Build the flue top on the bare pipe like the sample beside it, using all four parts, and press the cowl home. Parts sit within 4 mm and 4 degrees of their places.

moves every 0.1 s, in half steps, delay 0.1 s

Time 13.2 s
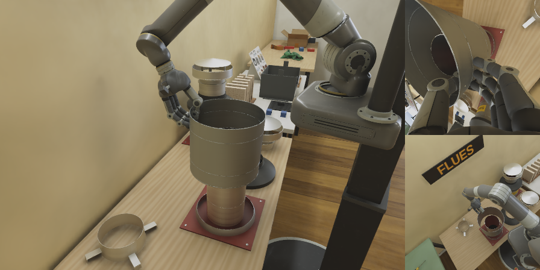C528 R489600467542590489413544522000t500488675i530510677m500511678r470506676e538478463

R501602498
R501600498
R500598500
R502586501
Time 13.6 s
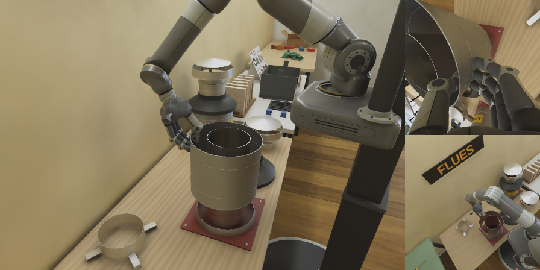C528 R489623467542590489413544522000t500488675i530510677m500511678r470506676e528490463

R502570501
R501548498
R503530500
R502512501
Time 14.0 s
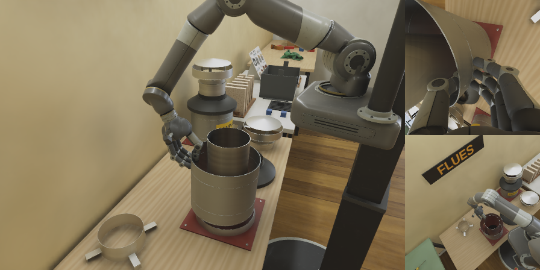C528 R489639467542590489413544522000t500488675i530510677m500511678r470506676e522502464

hold
hold
hold
R500496500498500493500
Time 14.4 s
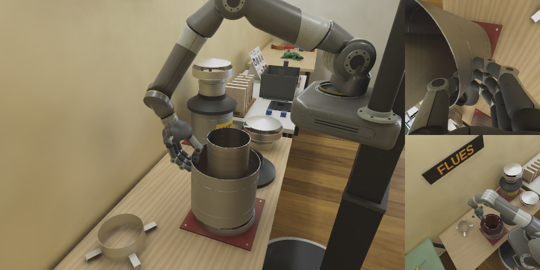C528 R489642467542590489413543522000t500488675i530510677m500511678r470506676e521503465

R500496500498500490500
R503500500
R507508501
R512512502496500492500
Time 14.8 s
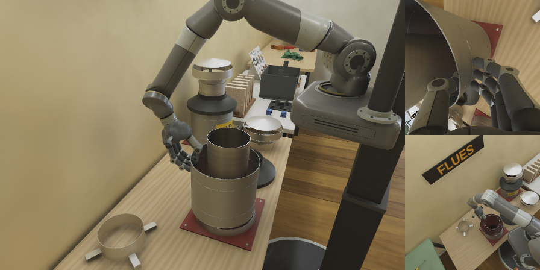C528 R489643467543590489413544522000t500488675i530510677m500511678r470506676e521504465

R510512503
R507514504499500492500
R507516501e495516491
R506518499
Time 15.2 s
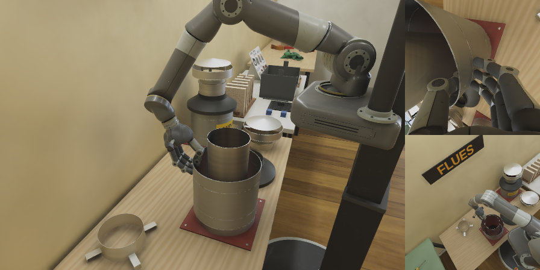C528 R491646468544589489414546522000t500488675i530510677m500511678r470506676e520507465

R503520500
R502520501
R502518501
R502516501
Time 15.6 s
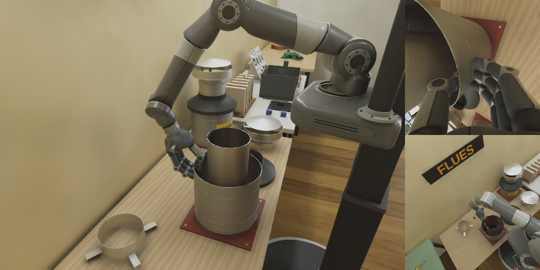C528 R491652468544589489414546522000t500488675i530510677m500511678r470506676e518511464

R502512501
R502508501
hold
hold
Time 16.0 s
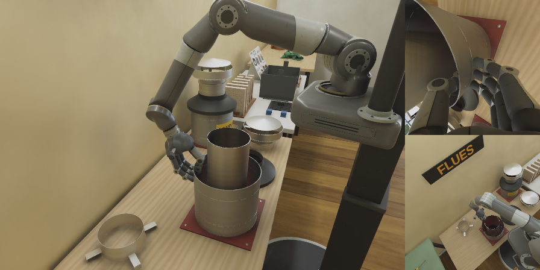C528 R491655468544589489414546522000t500488675i530509677m500511678r470506676e517513465

R503506500500500500500t500516492i500491496m500489495r500492496
R503504500t500501500i500499500m500499500r500499500
Rt500498500i500502500m500502500r500502500
R498502499t500498500i500504500m500503500r500504500
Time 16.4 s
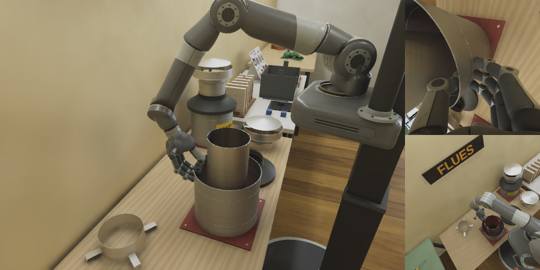C528 R492655468543590490413544522000t500487675i530509677m500511678r470505676e518512464

Rt500497499i500505500m500504500r500505500
R500500500t500493499i500509500m500509500r500511501
Rt500490500i500509501r500511502
Rt500493501r500510502
